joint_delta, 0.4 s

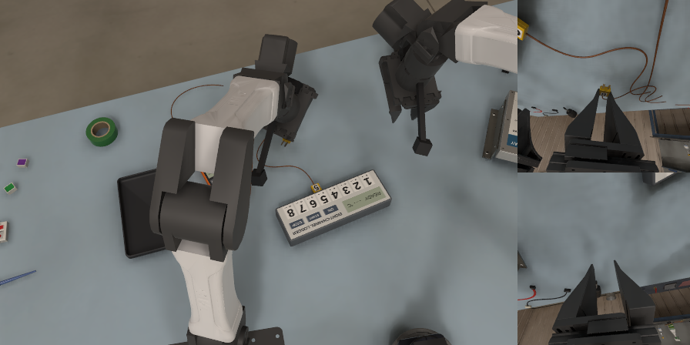R joints 31 26 84 54 99 31, 419 -88 918, 31 0 -95, 2 100 1, 34. L joints 22 16 107 27 81 -15, 439 129 891, 39 -32 -86, 64 77 0, 15. Camera -81 196 1670, 50 0 -87, -14 -99 -8

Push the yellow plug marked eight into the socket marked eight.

L536479498503574624490
